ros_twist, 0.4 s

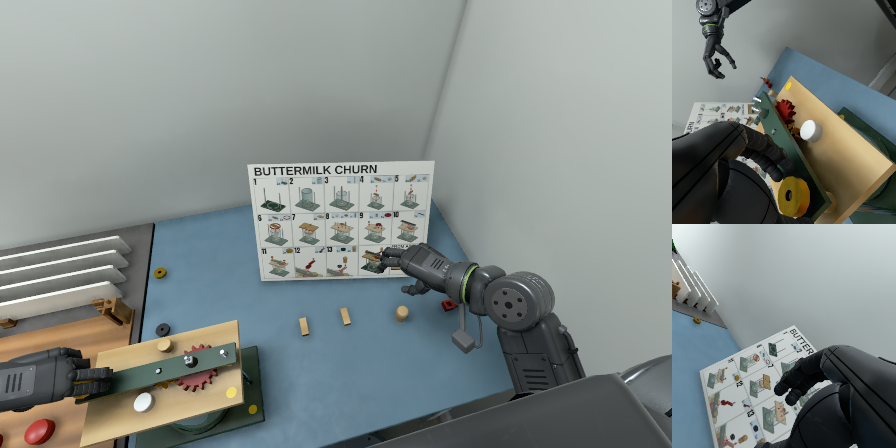R 363 -188 237, 35 24 -91, 74 52 42, 42, tips 13 12 105, 20 67 106, 5 66 105, -8 34 55, -18 33 50. L 313 315 229, 24 -2 -97, 0 100 -2, 41, tips 13 -13 105, 20 -66 106, 5 -66 105, -9 -34 53, -18 -32 49. Base. Camera 124 -18 738, 60 -15 -79, -25 -97 0

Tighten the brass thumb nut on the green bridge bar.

right_twist: {linear: {x: 0.000, y: 0.000, z: 0.000}, angular: {x: 0.00, y: 0.00, z: 0.00}}
right_gripper: {position: 0.042}
right_thumb: {thumb_x: 0.000, thumb_y: 0.000, thumb_z: 0.000}
right_index: {index_x: 0.000, index_y: 0.000, index_z: 0.000}
right_middle: {middle_x: 0.000, middle_y: 0.000, middle_z: 0.000}
right_ring: {ring_x: 0.000, ring_y: 0.000, ring_z: 0.000}
right_little: {little_x: 0.000, little_y: 0.000, little_z: 0.000}
left_twist: {linear: {x: -0.004, y: -0.011, z: 0.002}, angular: {x: 0.01, y: 0.15, z: -0.31}}
left_gripper: {position: 0.076}
left_thumb: {thumb_x: 0.000, thumb_y: 0.035, thumb_z: 0.000}
left_index: {index_x: 0.000, index_y: -0.034, index_z: 0.000}
left_middle: {middle_x: 0.000, middle_y: -0.033, middle_z: 0.000}
left_ring: {ring_x: 0.000, ring_y: 0.000, ring_z: 0.003}
left_little: {little_x: 0.000, little_y: 0.000, little_z: 0.000}
cmd_vel: {linear: {x: 0.000, y: 0.000}, angular: {z: 0.000}}
